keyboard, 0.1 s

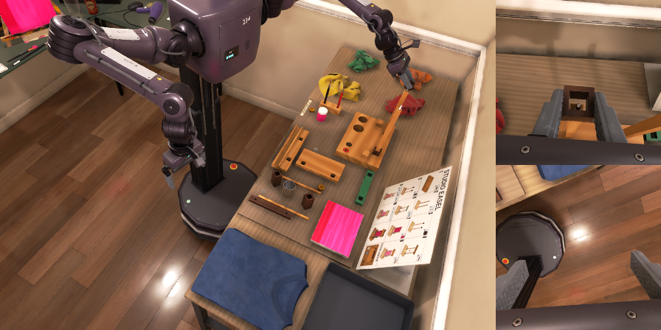R -160 852 612, 0 100 0, -70 0 -72, 110. L 691 869 1099, 63 69 -37, -50 -1 -87, 31. Base. Camera 2000, 3 80 61, 100 -3 0

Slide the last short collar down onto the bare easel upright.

L> f6 x31
